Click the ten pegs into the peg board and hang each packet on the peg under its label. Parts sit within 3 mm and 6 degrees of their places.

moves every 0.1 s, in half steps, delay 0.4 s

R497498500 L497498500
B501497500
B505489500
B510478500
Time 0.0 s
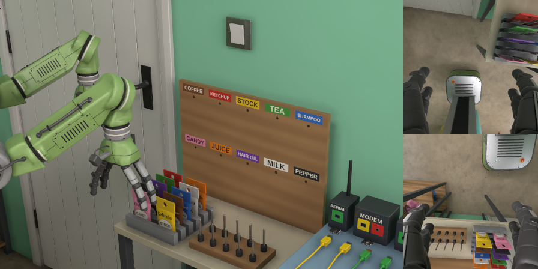C524 R450688584500600500416500553126t518426647i518574647m482574647r482426647e383653556 L419688675500600500585500447126t518574647i518426647m482426647r482574647e353646639

B515467500
B518457500
B522449500
B524444500
B525442500
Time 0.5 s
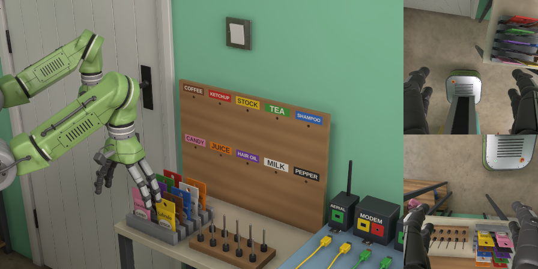C524 R456687583501600500415501553126t518426647i518574647m482574647r482426647e391653555 L426688674501600500585499447126t518574647i518426647m482426647r482574647e362645638

B525442500
B524445499
B522449499
L493498499 B519456500
B516464500
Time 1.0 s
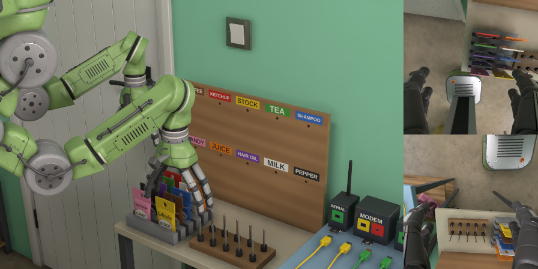C524 R488688578500600500415500553126t518426647i518574647m482574647r482426647e421653550 L458688669500600500585500447126t518574647i518426647m482426647r482574647e392645633

B511475500
B506486500
hold
hold
hold
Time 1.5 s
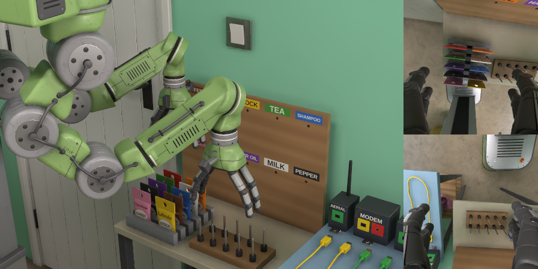C524 R512688574499600500416499554126t518426647i518574647m482574647r482426647e444653547 L481688665500600500584500446126t518574647i518426647m482426647r482574647e414646630

hold
hold
hold
hold
hold
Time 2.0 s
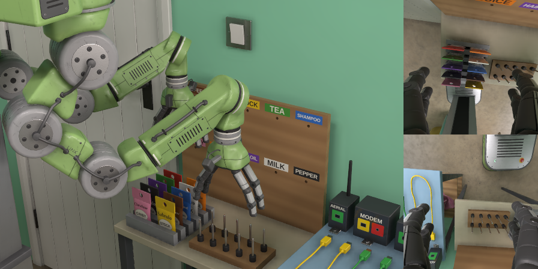C524 R511687574500600500416500554126t518426647i518574647m482574647r482426647e445653547 L480688665500600500585500447126t518574647i518426647m482426647r482574647e416646629

hold
hold
R502506507494486497500t500503500i500498500m500498500r500502500 L474498508500496500500
R508518515488470495500t500508500i500492500m500492500r500508500e509500505 L452498521500490500500e487512502
R513528525481452491500t500512500i500488500m500488500r500512500e507498507 L427500533500484500500e455534508
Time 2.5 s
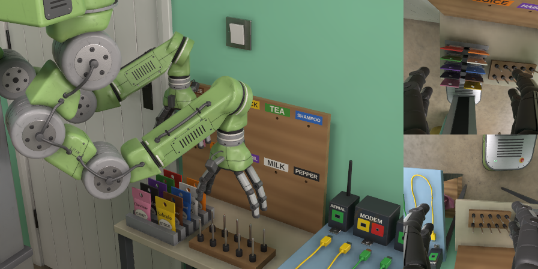C524 R512688574500600500416500554126t518426647i518574647m482574647r482426647e445653547 L482688665500600500584500446126t518574647i518426647m482426647r482574647e416646629

R514534532478442488500t500511500i500489500m500489500r500511500 L410498540500482500500
R515538537475436486500t500508500i500489500m500489500r500511500 L402502543500482500500
R515536537475434486500t500506500i500489500m500489500r500511500 L402498546500480500500
R516538536474432487500t500504500i500489500m500489500r500511500 L403500547499478501500
R517540535474432487500t500505500i500489500m500489500r500511500 L405498549499476501500
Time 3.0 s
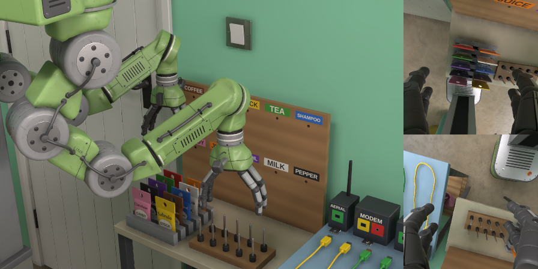C524 R515693578506599489404509526109t518438647i518562647m482562647r482438647e447653548 L468688671500600500589500455126t518574647i518426647m482426647r482574647e408652631

R516540533475432486500t500507500i500489500m500489500r500511500 L406498550501476501500
R516540533475432486500t500508500i500489500m500489500r500511500 L406500550501476501500
R516540533475432486500t500509500i500489500m500489500r500511500 L405500549499476501500
R516542533474432487500t500509500i500488500m500488500r500512500 L405498546499476501500
R516542533474432487500t500509500i500488500m500488500r500512500 L403498542501476501500
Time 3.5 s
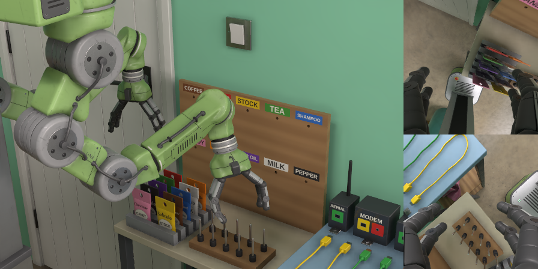C524 R520703587528593476408518465084t518447647i518547647m482547647r482453647e447658550 L444688683501600500596499473126t518574647i518426647m482426647r482574647e393654633

R517540532477432487500t500508500i500488500m500488500r500512500 L401500538501474501500
R517540529477432487500t500510500i500487500m500487500r500513500 L401500532500474500500
R516540528477434487500t500512500i500487500m500487500r500513500 L404498529499474501500
R514532523480446490500t500512500i500492500m500492500r500508500 L416498524500478503500
R509524517485460492500t500513499i500494499m500494499r500506499 L436500517501484501500
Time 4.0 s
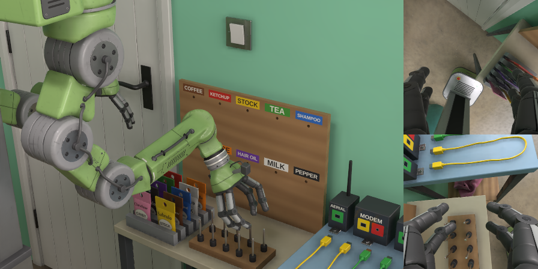C524 R525713596549584478442513420057t518459647i518532647m482532647r482468647e446661549 L423688694501600500600499492126t518574647i518426647m482426647r482574647e384653634

R506512508493478496500t500513499i500496499m500496499r500504499 L464500508501492501500
Rt500505498i500490497m500490497r500510497 Le492460490
Rt500516494i500473488m500473488r500527488
Rt500503501i500500501m500500501r500500501
Rt500509498i500491497m500491497r500509497 L499498499500500500500
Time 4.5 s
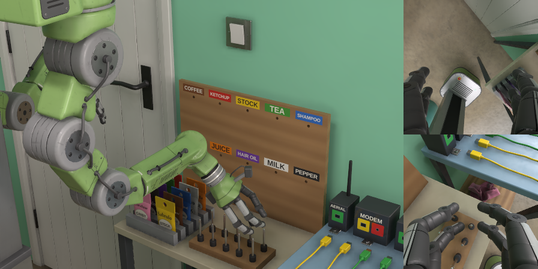C524 R529721603563577491486500401023t518478646i518517647m482517647r482483647e444664547 L402688701501600500599499511126t518574647i518426647m482426647r482574647e374654634

Rt500496503i500514505m500509503r500491503 L499498499
Ri500509503m500507502r500493502
R498498496
hold
hold
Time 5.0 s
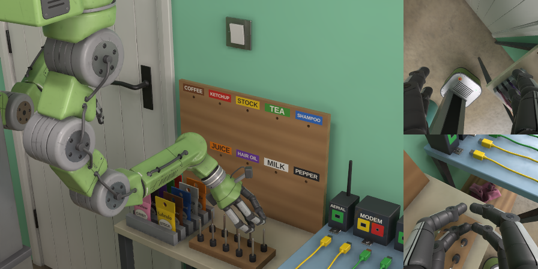C524 R529721603563577491486500401001t518489645i518505643m482507644r482493644e443664547 L401688701500600500599500511126t518574647i518426647m482426647r482574647e374653634

hold
R500520497
R501540499
R501558499
R501562499
R500562497
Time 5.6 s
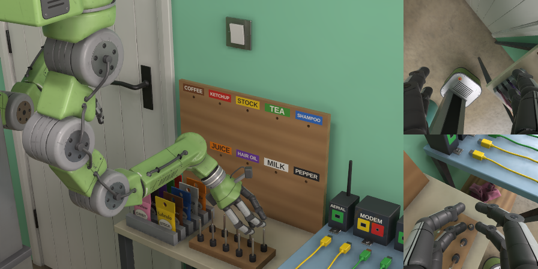C524 R529721602564577491486500401015t518484647i518515647m482515646r482485646e443664546 L402688701500600500599500511126t518574647i518426647m482426647r482574647e374653634

R500550497
R499530499
hold
hold
hold
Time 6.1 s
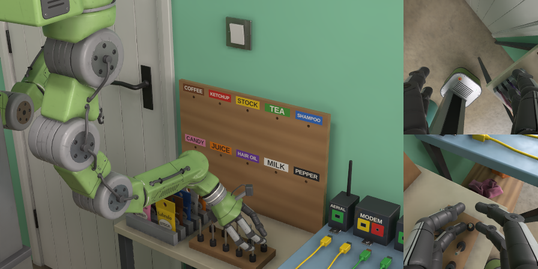C524 R530735602563577491486500401015t518484647i518515647m482515646r482485646e445667548 L402688701500600500599500511126t518574647i518426647m482426647r482574647e374653634

Rt500505500i500495500m500496500r500504500
hold
Rt500505500i500495500m500496500r500504500
Rt500505500i500494500m500495500r500505500
Rt500505500i500495500
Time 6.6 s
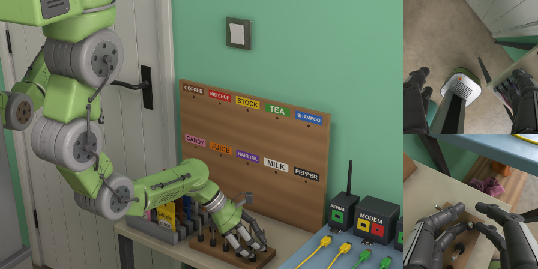C524 R529739602563577491486500401014t518485647i518515647m482514646r482485646e445667549 L401688701500600500599500511126t518574647i518426647m482426647r482574647e374653634

Rt500505500i500494500m500495500r500505500
Rt500501500i500498499m500498499r500502499
Rt500504497i500492496m500492496r500508496
Rt500504497m500492496
Rt500503498i500495497m500494497r500506497
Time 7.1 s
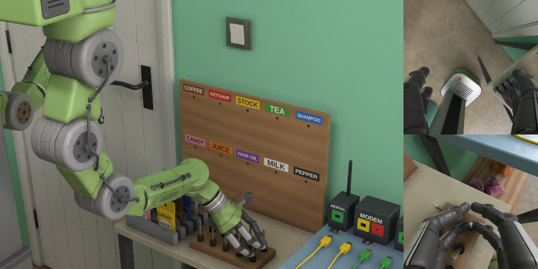C524 R529738602563577491486500401000t518493647i518507647m482510647r482490647e445667549 L402688701500600500599500511126t518574647i518426647m482426647r482574647e374653634

Rt500502499i500497498m500496498r500504498
hold
R501488499
R501472499
R500446500
R499418499
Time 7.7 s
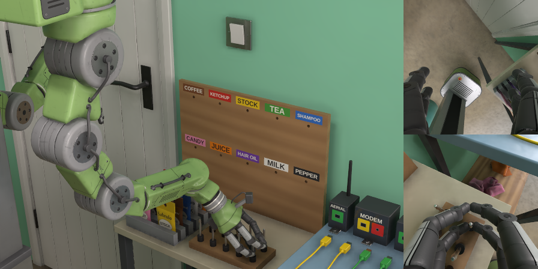C524 R530739602563577491486500401000t518493646i518506646m482509646r482491646e445667549 L402688701500600500599500511126t518574647i518426647m482426647r482574647e374653634

R489400512508506500500
R475396534521516500500
R459410557536526502500
R446430578548534506500
R439448588554538509500
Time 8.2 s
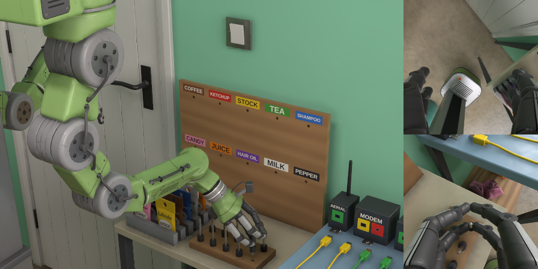C524 R530726602563577491486501401000t518493646i518506646m482509646r482491646e443665547 L402688701500600500599500511126t518574647i518426647m482426647r482574647e374653634

R437454591556540507500
R435454590556540507500
R435454590557540508500
R435454590557538508500
R437454588557538508500
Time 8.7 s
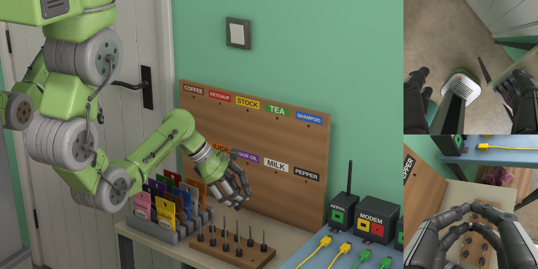C524 R518707620560580504461534414000t518493646i518506646m482509646r482491646e445663549 L402688701500600500599500511126t518574647i518426647m482426647r482574647e374653634

R437454588557538508500
R437456588557540508500
R435456590557540508500
R435456590557538508500
R437454588557538506500
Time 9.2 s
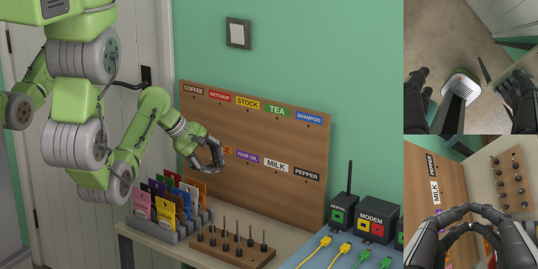C524 R501695643560577523435563458000t518493646i518506646m482509646r482491646e445664557 L401688701500600500599500511126t518574647i518426647m482426647r482574647e374653634

R436454585556540507500
R441456589556538507500
R449458592553534507500
R470466584541526505500
R498478565524516503500
